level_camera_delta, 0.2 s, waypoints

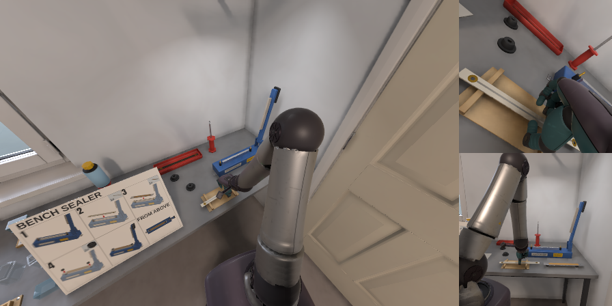R -29 698 469, -4 100 6, -59 -7 80, 16, tips 18 25 106, 17 69 108, 6 44 74, -10 40 66, -22 39 59. Base. Camera 1461, 0 67 74, 100 0 0

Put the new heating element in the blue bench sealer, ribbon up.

R500512500500500500499t500500500i500500500m500500500r500500499l500500500 B500500500
